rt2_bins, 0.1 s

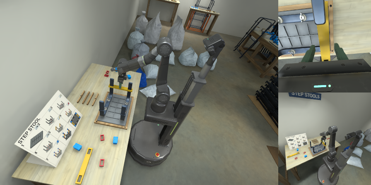R 442 -57 186, -1 0 -100, -1 -100 0, 56. Base. Camera 295 918 1047, -2 -73 -68, -98 -12 16

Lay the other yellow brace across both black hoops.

0 129 134 146 128 128 125 125 128 128 128
